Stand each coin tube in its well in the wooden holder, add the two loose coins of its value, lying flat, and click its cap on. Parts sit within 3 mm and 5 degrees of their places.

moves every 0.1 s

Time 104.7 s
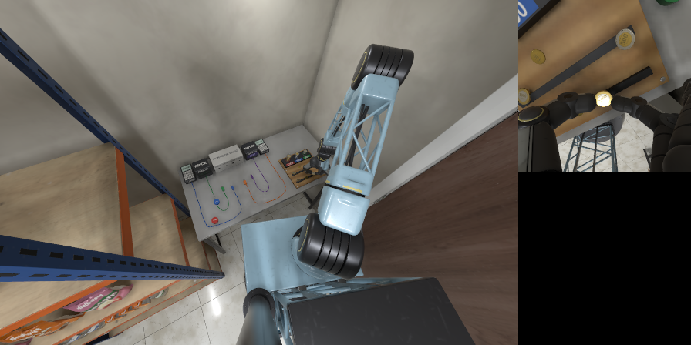C559 R592746400500600500599500483019t500477658i530615665m500519660r470614666e584565373

R474475517506501499500i500493505m500496498r500492505
R464478524509501498500
R459481526511500498500
R457483528513500498500
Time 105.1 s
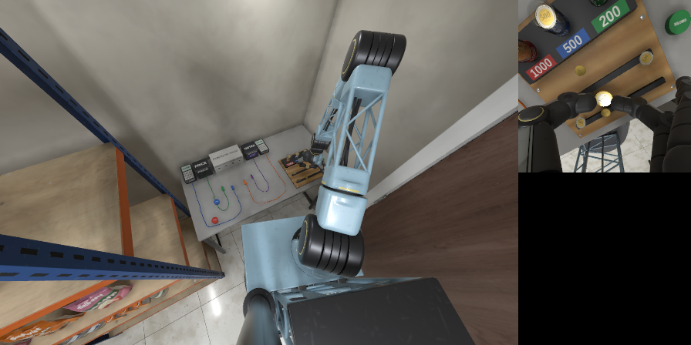C559 R581738408502600510598500483019t500477658i530608670m500519660r470607670e571557372

R457484527513500498500
R458485528513500498500
R459487526511500498500
R464491524509501498500
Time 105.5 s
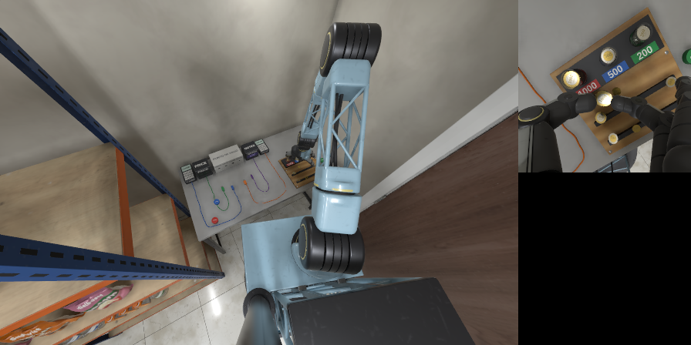C559 R562731421505596528598500483019t500477658i530608670m500519660r470606670e554553372

R470495520506500499500
R479501515
R487506509501500500500
R494509504
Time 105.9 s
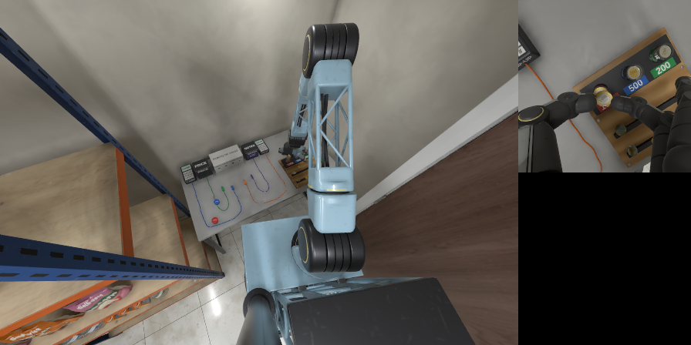C559 R553731428506594533598500482019t500477658i530608670m500519660r470606670e544554374

R498508501
R500504500501500500500
hold
hold
